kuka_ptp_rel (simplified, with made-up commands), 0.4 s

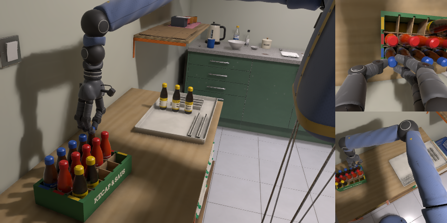R joints 91 15 -111 84 -65 4 74, 822 33 173, 1 8 -100, 7 99 8, 13, tips 0 -18 176, 15 19 177, -15 16 177. Torso joints 927. Base. Camera 288 879 663, 26 -88 -39, -95 -31 7

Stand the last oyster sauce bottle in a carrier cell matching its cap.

PTP_REL {A1 -0.42, A2 -0.19, A3 -0.11, A4 -0.50, A5 0.21, A6 -0.14, A7 -0.28}
GRIP(16.6)
SET_thumb({thumb_x 0.0, thumb_y -28.4, thumb_z 13.0})
SET_index({index_x 0.0, index_y 24.3, index_z 9.0})
SET_middle({middle_x 0.0, middle_y 22.3, middle_z 8.2})
